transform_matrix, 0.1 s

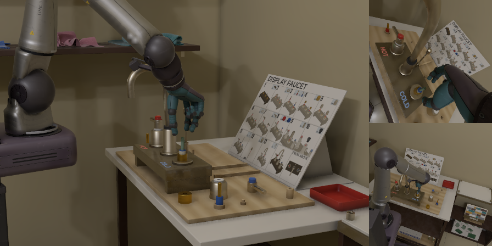R 398 -179 173, -1 0 -100, 94 34 -1, 47, tips 15 16 124, 23 78 125, 6 78 125, -10 40 66, -21 39 60. Base. Camera -380 -1370 479, 54 82 -20, 84 -55 0
matrix: -0.342 0.940 -0.005 0.398 0.940 0.342 -0.003 -0.179 -0.002 -0.006 -1.000 0.173; gripper: 0.047; thumb: 0.015 0.016 0.124; index: 0.023 0.078 0.125; middle: 0.006 0.078 0.125; ring: -0.010 0.040 0.066; little: -0.021 0.039 0.060
base: 0.000 0.000 0.000

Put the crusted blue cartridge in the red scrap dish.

matrix: -0.342 0.940 -0.003 0.400 0.940 0.342 0.000 -0.175 0.001 -0.003 -1.000 0.170; thumb: 0.015 0.015 0.125
